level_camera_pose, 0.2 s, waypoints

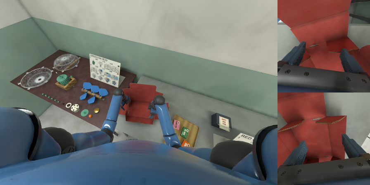R 108 776 298, -14 99 3, -13 1 -99, 94. L -123 829 390, 15 99 1, 54 -9 84, 93. Base. Camera 911, 0 84 54, 100 0 0
R527694325486599503487501401094 L469707347515599501554491584093 B500500500

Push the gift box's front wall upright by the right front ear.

R534697320488599502487500401094 L469710348513599498553495584094
